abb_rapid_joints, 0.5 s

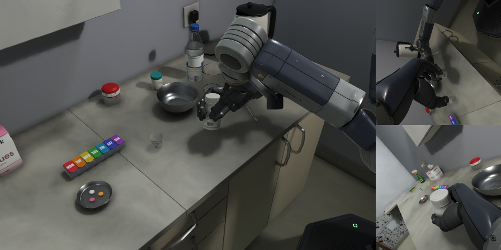R joints -42 20 100 87 64 -68 -18, 526 -296 868, 63 73 -26, 77 -63 11, 18, tips 15 29 122, 21 62 123, 5 63 124, -12 70 121, -28 70 109. L joints -17 73 -31 45 64 -97 -112, 541 -146 1003, 40 -28 -87, 83 51 22, 57, tips 15 -11 124, 21 -83 125, 4 -83 125, -12 -84 122, -27 -86 109. Torso joints 572. Camera 765 431 1475, -18 -74 -64, -97 25 -2
T_ROB_R: MoveAbsJ [-42.1,20.0,100.4,86.9,64.1,-68.0,-18.3], vmax, fine, tool0;
T_ROB_R: g_MoveTo 18.4;
T_ROB_R: Set_thumb [14.6,29.0,122.1];
T_ROB_R: Set_index [20.7,61.6,123.1];
T_ROB_R: Set_middle [4.8,63.1,124.3];
T_ROB_R: Set_ring [-12.4,69.8,120.9];
T_ROB_R: Set_little [-27.5,70.1,109.2];
T_ROB_L: MoveAbsJ [-16.5,73.0,-30.9,45.0,63.9,-97.3,-112.4], vmax, fine, tool0;
T_ROB_L: g_MoveTo 57.3;
T_ROB_L: Set_thumb [15.2,-11.0,124.1];
T_ROB_L: Set_index [21.0,-83.3,125.4];
T_ROB_L: Set_middle [4.1,-83.2,125.4];
T_ROB_L: Set_ring [-12.4,-84.2,121.6];
T_ROB_L: Set_little [-27.3,-85.7,109.2];
Set_torso [572.1];

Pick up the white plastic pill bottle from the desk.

T_ROB_R: MoveAbsJ [-31.3,22.4,82.8,82.1,64.7,-74.2,-30.7], vmax, fine, tool0;
T_ROB_R: g_MoveTo 3.8;
T_ROB_R: Set_thumb [15.8,60.3,109.9];
T_ROB_R: Set_index [20.2,46.3,117.7];
T_ROB_R: Set_middle [4.8,53.9,120.6];
T_ROB_R: Set_ring [-12.0,63.8,119.3];
T_ROB_R: Set_little [-25.7,66.2,108.6];
T_ROB_L: MoveAbsJ [-16.5,73.0,-30.9,45.1,63.9,-97.3,-112.3], vmax, fine, tool0;
T_ROB_L: g_MoveTo 57.6;
T_ROB_L: Set_thumb [15.4,-10.6,124.2];
T_ROB_L: Set_index [20.9,-82.7,125.6];
T_ROB_L: Set_middle [4.1,-83.1,125.4];
T_ROB_L: Set_ring [-12.5,-84.6,121.6];
T_ROB_L: Set_little [-27.2,-86.4,109.1];
